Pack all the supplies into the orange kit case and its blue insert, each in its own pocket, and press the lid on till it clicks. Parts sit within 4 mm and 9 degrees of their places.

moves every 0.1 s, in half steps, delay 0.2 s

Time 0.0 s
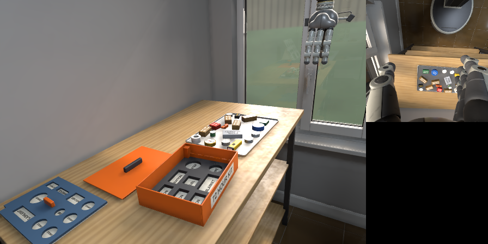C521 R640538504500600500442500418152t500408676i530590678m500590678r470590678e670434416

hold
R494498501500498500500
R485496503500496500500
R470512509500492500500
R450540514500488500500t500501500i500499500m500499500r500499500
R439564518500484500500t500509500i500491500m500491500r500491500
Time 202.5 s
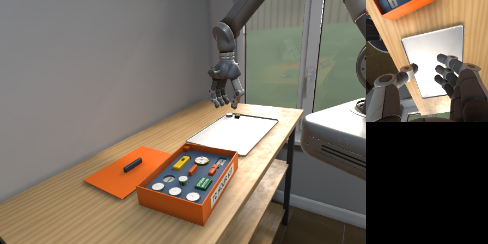C521 R539574494500600500439500579042t500466676i530532679m500531679r470532678e590448436

B530500500
B514500500
hold
hold
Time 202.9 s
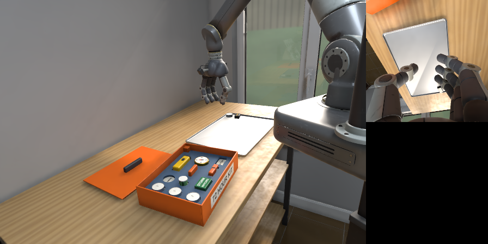C521 R532575509500600500439500579042t500466676i530532679m500531679r470532678e584448448

hold
hold
R504492511500494500500
R509486520500488500500
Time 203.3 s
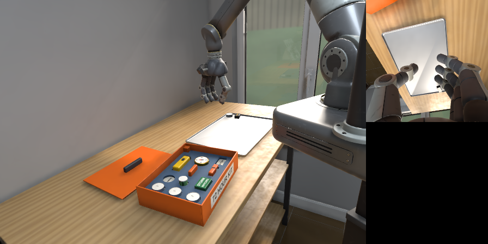C521 R532575509500600500439500579042t500466676i530532679m500531679r470532678e585448448

R514496540500478500500
R519512556500468500500
R522524562500464500500
R524528563500464500500
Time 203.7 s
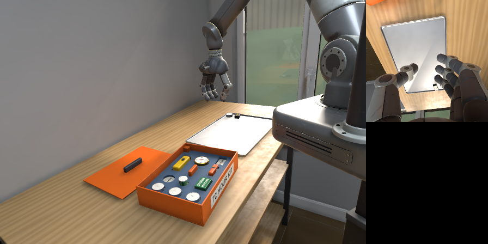C521 R535573515500600500429500570042t500466676i530532679m500531679r470532678e586451452

R523530560500464500500
R522532562500464500500
R522534562502466501500
R522534559502466501500
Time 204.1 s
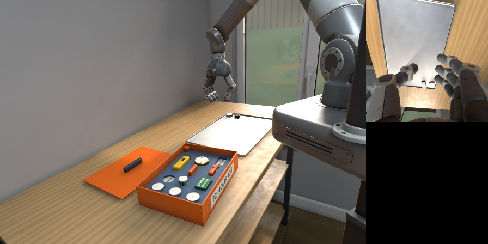C521 R540580529500600499412501547042t500466676i530532679m500531679r470532678e589460463

R523534560503464500500
R522534562503464500500
R522534562500464500500
R522534562500464500500
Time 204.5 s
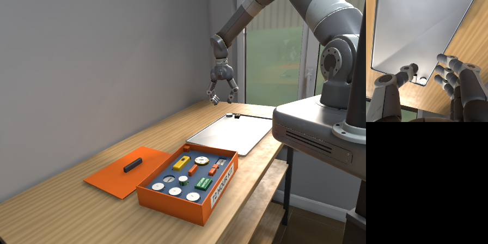C521 R545588543500600500402500521042t500466676i530532679m500531679r470532678e591471472

R522536562502466501500
R523536560502466501500
R523536560503464500500
R521538560503464500500
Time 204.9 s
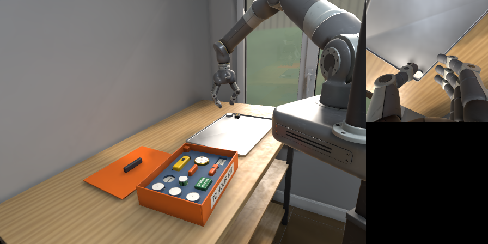C521 R550595557500600499400500494042t500466676i530532679m500531679r470532678e593485480

R519538559502466501500
R518538553502470501500
R516532541503478500500
R508524525503486500500
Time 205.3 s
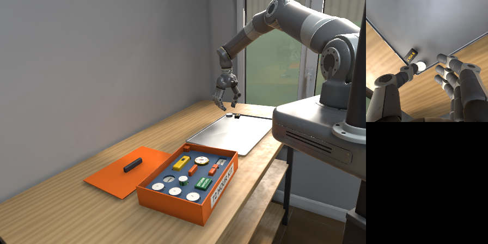C521 R555604570500600499406499467042t500466676i530532679m500531679r470532678e592501486

R502514510501492498500
hold
hold
R502500501
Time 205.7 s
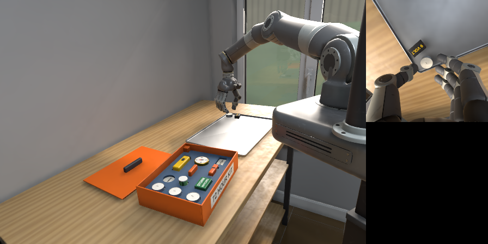C521 R557608574500600500409500458042t500466676i530532679m500531679r470532678e591507488

hold
R500500500
hold
hold
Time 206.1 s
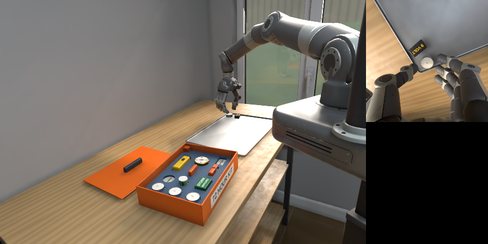C521 R557609575500600500409500458042t500466676i530532679m500531679r470532678e591507488

R500508500
R500518500
R500524497
R500524500
R500520500
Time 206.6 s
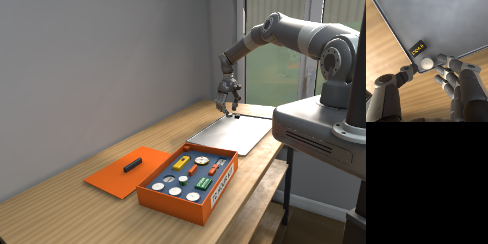C521 R557611574501600500409500458042t500466676i530532679m500531679r470532678e591509488

R500516500
R500508500502500501500
hold
hold
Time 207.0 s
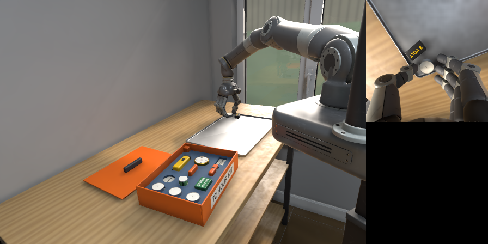C521 R557615574500600500409500458042t500466676i530532679m500531679r470532678e591511488

hold
R500502500t500504500i500495500m500495500r500496500
Rt500505500r500495500
R500502500t500501500i500499500m500499500r500499500
Rt500504499i500497499m500497499r500498499
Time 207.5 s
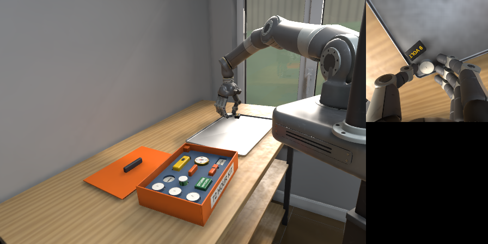C521 R557616574500600500409500458038t500467676i530530679m500529679r470530678e591511488

Rt500507498i500496498m500495498r500497499
R500498497t500505499i500497499m500496499r500498500
R496486492t500503499
R491474482500498500500
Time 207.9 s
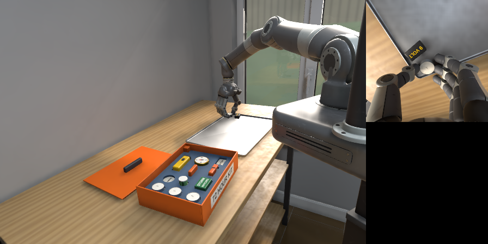C521 R557616574500600500409500458034t500471675i530525677m500528678r470527677e591511488

R481468456500492500500t500502500m500495499r500499500
R468468431500488500500
R459472413498486499500e516420474
R457478406497486500500t500504499i500499500e510430475
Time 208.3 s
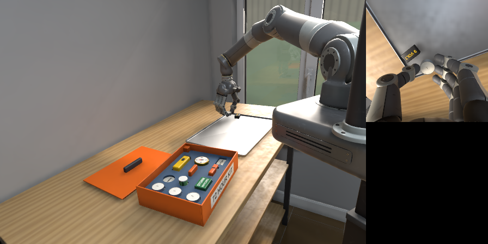C521 R553610565500600501412500453034t500470676i530525677m500528678r470526678e593497485

R456484405497486500500e501436473
R453486403497484500500r500499500
R454488401497484500500
R455488402498484499500m500495499
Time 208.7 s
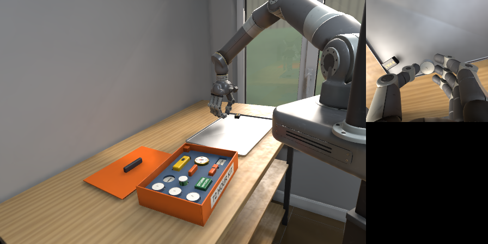C521 R542606544500600500418500443034t500471676i530524677m500528678r470526678e594482479

R455488402498484499500
R454488404497486500500
R454490404497486500500t500503500
R457490404497484500500
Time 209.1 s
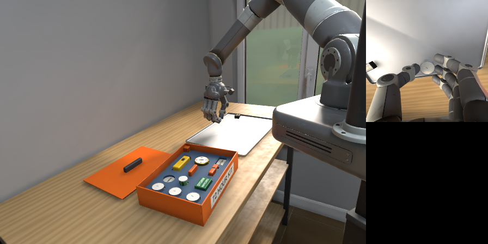C521 R532603522500600500425500434034t500471675i530524677m500528678r470525678e590471472

R455488402497484500500m500496499r500501500
R454488404498484499500t500502499
R454488404498484499500i500501500
R455488402497484500500t500501499m500497499
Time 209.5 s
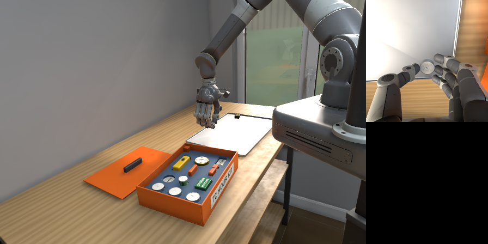C521 R522601501500600499434500425034t500471676i530524677m500528678r470526678e584464465

R454488404497486500500
R454488404498486499500t500503499m500496499
R455490402500484500500t500504499i500499500m500495499r500499500
R457490404499484502500t500505499e473490476
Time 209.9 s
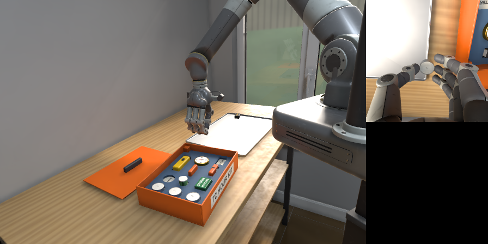C521 R511598479501600499443499418034t500470676i530525677m500528678r470526678e577459458

R456488405497484500500e471494479
R456488405498484499500e466494475
R453488403498484499500
R455488402497486500500t500503500m500495499
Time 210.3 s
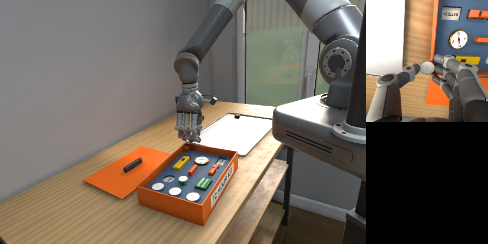C521 R501596457501600499454499411034t500471675i530524677m500528679r470525678e570457452

R455488402497486500500t500502500
R454490404500484500500m500496499r500501500
R454494404500484500500t500502499i500501500
R457498406497484500500t500501499
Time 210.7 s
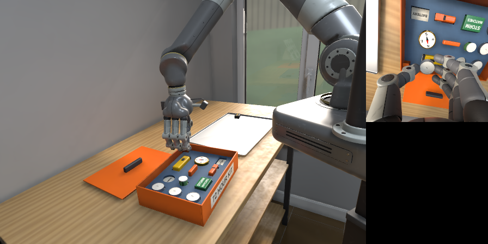C521 R490593436502600498464499407034t500471676i530524677m500528679r470525678e560456446

R461502417499486502500i500501501
R468508431500490500500
R478516451500492500500t500504499i500499500m500495499
R487520474r500499500
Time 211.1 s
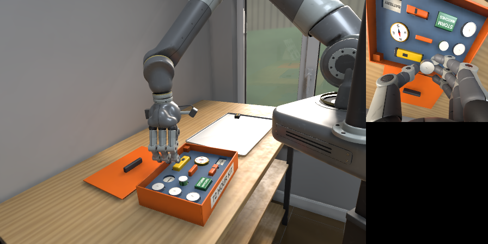C521 R481594417502600498474499403035t500470676i530525678m500528679r470526678e550459440

R496514492
hold
R500500500
hold
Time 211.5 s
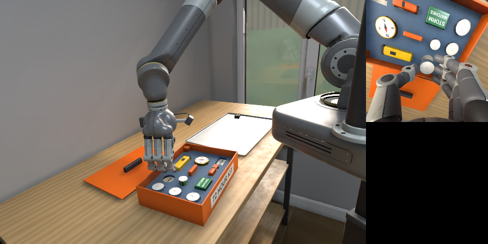C521 R479597414502600498476499403034t500470675i530525678m500528679r470525678e547461439

R500500500t500503500
hold
Rm500496499r500501500
Rt500502499
Ri500501500
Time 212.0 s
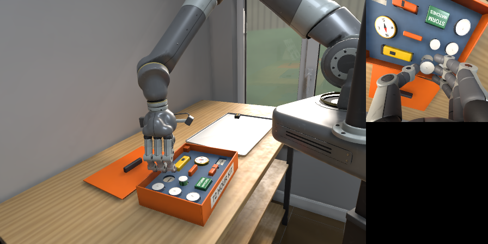C521 R479597414502600498476499403034t500470676i530525678m500528679r470525678e547461439

Rt500501499m500497499
R501502498
R500512497502500501500t500503500m500496499
R500524497505500504500t500504499i500499500r500499500
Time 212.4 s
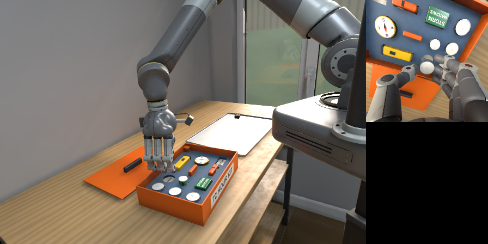C521 R479597413502600498476499403035t500470676i530525678m500528678r470526678e547461439

R500532497t500505499i500498500m500495499
R500534500
R500528500t500504499i500499500
R502518501t500503500m500496499
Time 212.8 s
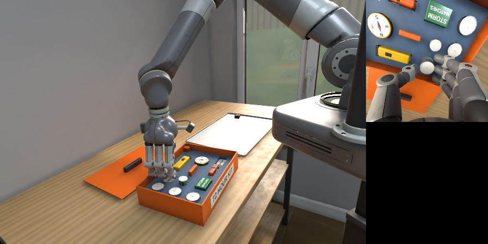C521 R479604413500600500476500403034t500471676i530524678m500528679r470525678e543464438

R502508501t500502500i500501500r500501500
Rt500501500
R500500500
Ri500501500m500497499r500501500
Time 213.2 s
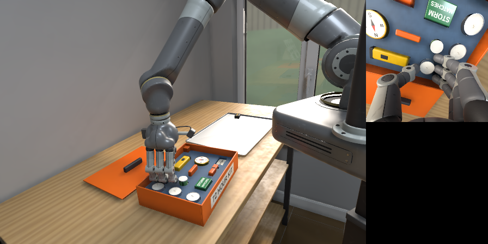C521 R479606413500600500476500403034t500470676i530524678m500528679r470526678e542465438

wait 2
Rt500501500m500498500
Rt500499500m500499500
Rt500498500i500501500m500501500r500501500
Rt500497500i500503500m500503500r500503500
Rt500496500i500504500m500504500r500504500
Ri500506500m500504500r500504500
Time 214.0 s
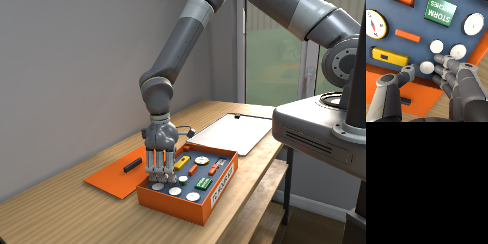C521 R479606413500600500476500403038t500468676i530526678m500529679r470528678e542465438

Rr500503500
hold
R500492500
R502478504
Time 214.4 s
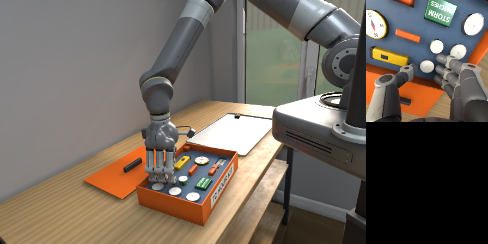C521 R479606413500600500476500403043t500465676i530532678m500532679r470532678e542465438

R511462519500506500500
R524450543500514500500
R537456566500520500500t500506499i500496500m500494499r500495500
R547472582500526500500
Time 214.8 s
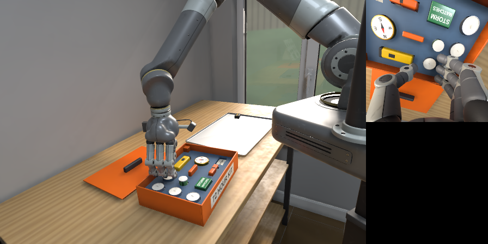C521 R482598418500600500471500404045t500465676i530532678m500533679r470532678e549459439

R551488593498530499500i500496500m500494499r500495500
R551498596498530499500t500502500i500499500m500499500r500499500
R553504594500530500500t500506499i500498500m500497500r500498500e547494531
R553506594500532500500t500501500i500500501m500499500r500499500
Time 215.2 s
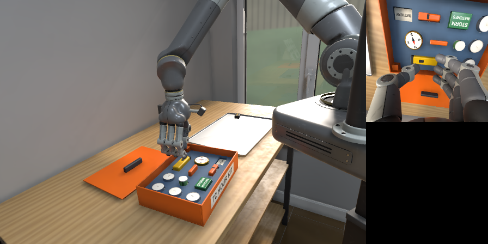C521 R493595437500600500451500413033t500470675i530528678m500527678r470527678e561454444

R553508594501532498500t500504499i500497500m500497500r500497500
R553508594501530498500t500499501i500499500m500500501r500500501
R553508594500530500500i500499500r500501500
R554508595500530500500m500501500r500501500
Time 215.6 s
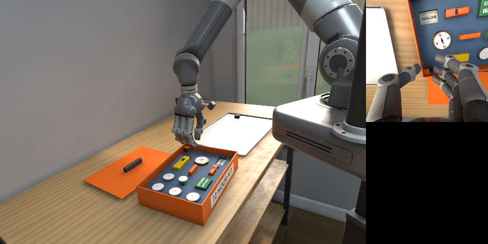C521 R505596458500600500432500427029t500473675i530526678m500525678r470525678e571454449

R553508594501530498500
R551508593501530498500
R551506593500530500500
R553506594500530500500
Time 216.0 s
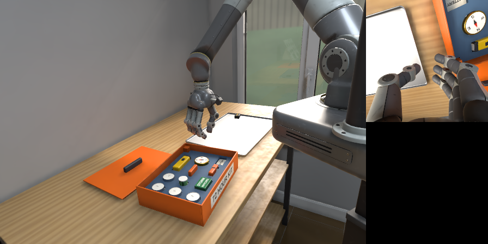C521 R517598479500600500416500445031t500472676i530526678m500526678r470526678e579456455

R553508597502530501500
R551508596503530500500
R553508594501530498500
R551508593500530500500
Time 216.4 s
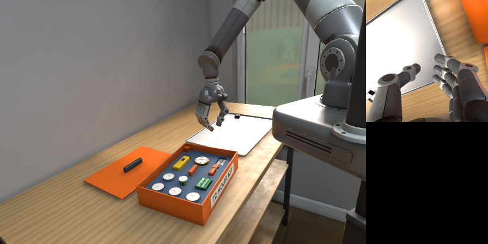C521 R529600501500600500406500466031t500472676i530526678m500526678r470526678e586459461

R553508594500530500500
R553506594503530500500
R553508594503532500500
R551508593500530500500
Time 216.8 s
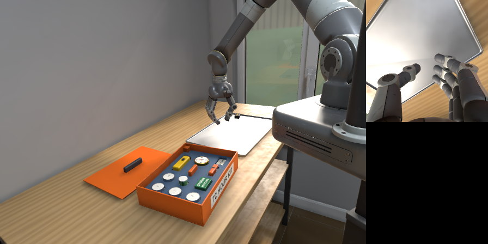C521 R541601522500600500401500489031t500472676i530526678m500526678r470526678e591466468

R553508594500530500500e525542533
R554508595503530500500
R553508594503530500500
R548510593500530500500
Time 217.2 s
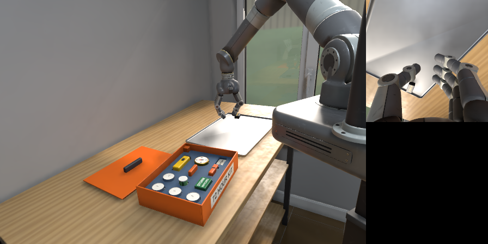C521 R554603542500600500401500514031t500472676i530526678m500526678r470526678e595475475

R548512587500528500500
R544514576503524500500
R533512558503518500500
R521514538503512500500
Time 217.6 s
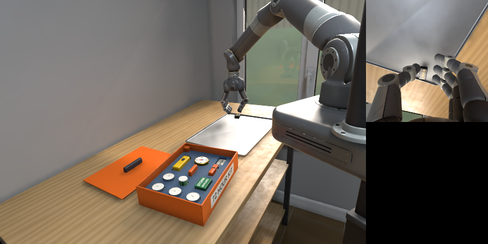C521 R565606562500600499406500534031t500472676i530526678m500526678r470526678e597488482

R511512522503508500500
R505506509
hold
R500500500
